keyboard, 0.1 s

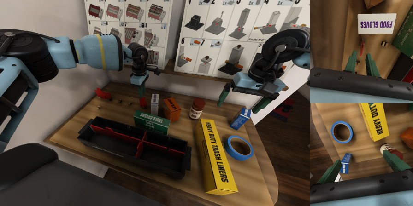R 310 279 272, 0 100 0, -95 0 30, 110. L -70 356 442, 1 100 0, -30 0 -95, 24. Base. Camera 478, 0 70 72, 100 0 0

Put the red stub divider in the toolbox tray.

L> f6 s1
